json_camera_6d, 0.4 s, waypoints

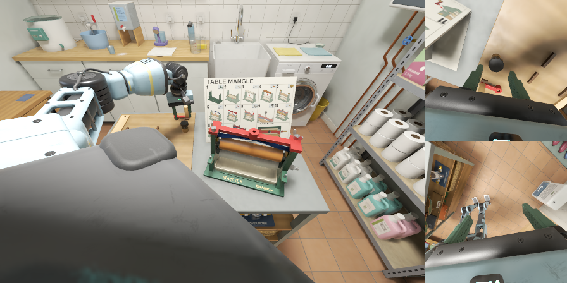R 413 281 72, -1 70 71, 71 50 -49, 110. L -144 -125 773, 0 70 72, -97 18 -18, 56. Base. Head 45 46. Camera 576, 0 -70 -72
{"right": {"position": [0.413, 0.281, 0.072], "rotation": [0.702, -0.505, 0.503, 0.713, 0.505, -0.487], "gripper": 0.110}, "left": {"position": [-0.144, -0.125, 0.773], "rotation": [0.254, 0.695, -0.673, -0.967, 0.182, -0.178], "gripper": 0.056}, "base": [0.000, 0.000, 0.000], "head": [0.777, 0.800]}

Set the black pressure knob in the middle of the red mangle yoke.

{"right": {"position": [0.414, 0.281, 0.072], "rotation": [0.702, -0.505, 0.503, 0.713, 0.505, -0.487], "gripper": 0.110}, "left": {"position": [-0.143, -0.094, 0.804], "rotation": [0.273, 0.691, -0.670, -0.962, 0.190, -0.196], "gripper": 0.056}, "base": [0.000, 0.000, 0.000], "head": [0.775, 0.800]}
